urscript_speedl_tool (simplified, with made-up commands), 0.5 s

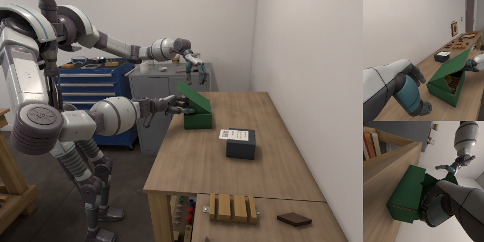R 23 455 1021, 95 27 -13, 18 -17 97, 0, tips 21 49 152, 29 68 154, 6 70 154. L 59 393 1278, -4 94 -33, -76 19 62, 61, tips 21 -17 153, 30 -98 155, 6 -98 154. Base. Camera 559, -3 45 89, 100 6 0

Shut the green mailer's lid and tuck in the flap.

right: speedl(in_tool([0.000, 0.000, 0.000, 0.00, 0.00, 0.00]), a=5)
right: rq_move(255)
right: set_thumb([0.000, 0.000, 0.000])
right: set_index([0.000, 0.000, 0.000])
right: set_middle([0.000, 0.000, 0.000])
left: speedl(in_tool([-0.007, -0.045, 0.012, -0.07, 0.50, -0.53]), a=5)
left: rq_move(107)
left: set_thumb([0.002, 0.013, 0.000])
left: set_index([0.000, -0.012, 0.000])
left: set_middle([0.000, -0.012, 0.000])
set_base([0.000, 0.000, 0.000])
